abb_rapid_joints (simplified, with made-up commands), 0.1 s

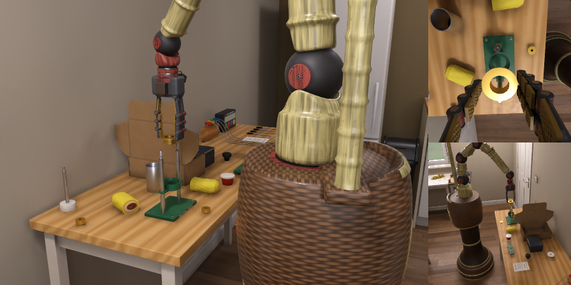R joints 33 6 37 97 1 39 -110, 456 -276 1127, 1 0 -100, -97 24 -1, 56. Torso joints 412. Base. Camera 82 917 1432, 18 -95 -26, -98 -19 -1
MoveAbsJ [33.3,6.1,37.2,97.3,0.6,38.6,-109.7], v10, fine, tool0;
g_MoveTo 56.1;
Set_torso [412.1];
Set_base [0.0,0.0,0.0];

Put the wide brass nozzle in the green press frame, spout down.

MoveAbsJ [32.9,8.7,38.5,96.3,-0.3,36.3,-108.6], v150, fine, tool0;
g_MoveTo 49.8;
